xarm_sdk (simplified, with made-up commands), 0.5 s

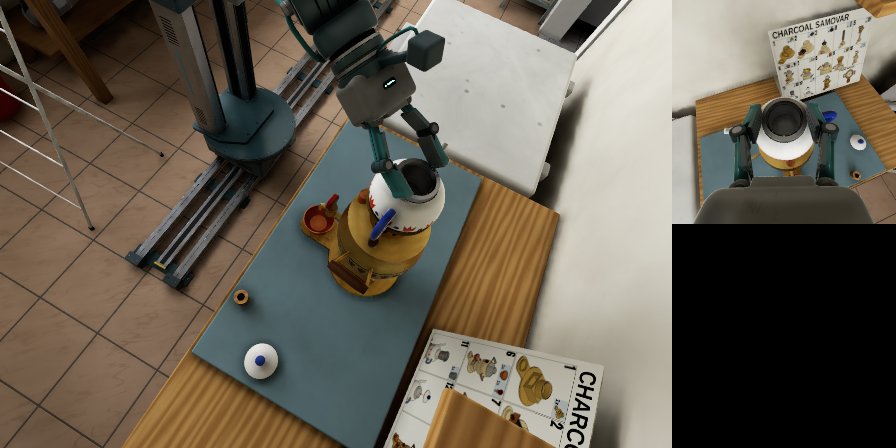R 766 -571 373, 80 -27 -53, -32 -95 0, 57. Camera 746 -832 718, -10 39 -91, 88 47 11
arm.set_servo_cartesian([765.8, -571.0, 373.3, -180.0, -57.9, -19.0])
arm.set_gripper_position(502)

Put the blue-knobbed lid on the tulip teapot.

arm.set_gripper_position(672)
